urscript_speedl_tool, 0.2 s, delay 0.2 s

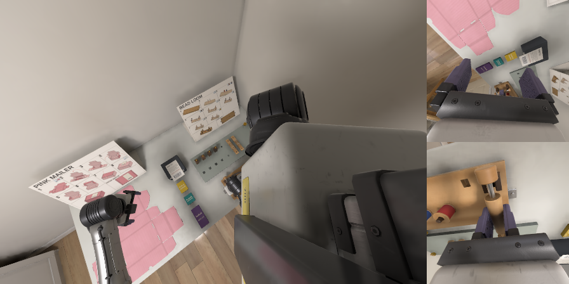R 110 896 55, 0 100 0, -82 0 -57, 22. L -337 647 -37, 0 100 0, 7 0 100, 94. Base. Head -86 69. Camera 975, 0 93 36, 100 0 0

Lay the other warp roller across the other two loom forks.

speedl(in_tool([-0.002, -0.001, 0.019, 0.00, 0.00, 0.00]), a=5) # right
rq_move(255) # right
speedl(in_tool([0.000, 0.000, 0.000, 0.00, 0.00, 0.00]), a=5) # left
rq_move(0) # left
set_base([0.000, 0.000, 0.00])
set_head([0.00, 0.00])
